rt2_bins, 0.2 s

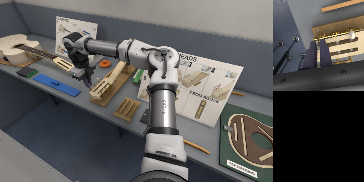R 572 478 973, 0 3 -100, 100 -1 0, 7. Camera 243 36 1417, 63 31 -71, 45 -90 0

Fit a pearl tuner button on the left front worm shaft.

0 128 128 125 123 129 129 254
